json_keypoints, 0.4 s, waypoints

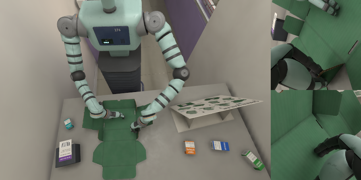R 440 -17 814, 9 2 -100, -6 100 1, 70, tips 12 -3 104, 17 80 105, 4 81 105. L 537 130 862, 35 17 -92, -12 98 13, 3, tips 13 -30 105, 18 -44 106, 4 -46 105. Base. Camera 648 152 1713, -43 -4 -90, -1 100 -4
{"right": {"points": [428.9, -18.7, 933.5, 442.5, -61.6, 813.5, 437.0, 28.4, 814.5], "thumb": [12.3, -2.5, 104.1], "index": [17.5, 79.8, 105.2], "middle": [3.5, 80.7, 105.2]}, "left": {"points": [495.1, 110.4, 972.7, 535.6, 141.6, 863.5, 538.3, 119.0, 860.4], "thumb": [12.5, -29.7, 104.9], "index": [17.8, -44.5, 106.1], "middle": [3.9, -45.9, 105.1]}, "base": [0.0, 0.0, 0.000]}

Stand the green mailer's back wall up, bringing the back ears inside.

{"right": {"points": [428.5, -18.1, 925.0, 442.0, -62.5, 805.5, 436.5, 27.6, 805.5], "thumb": [13.7, -1.6, 104.4], "index": [18.7, 82.8, 105.2], "middle": [3.9, 81.6, 105.1]}, "left": {"points": [440.5, 102.5, 961.5, 508.1, 133.8, 866.9, 511.1, 114.2, 864.6], "thumb": [16.2, -57.2, 91.7], "index": [15.8, -24.6, 96.4], "middle": [3.7, -37.9, 100.2]}, "base": [0.0, 0.1, 0.000]}
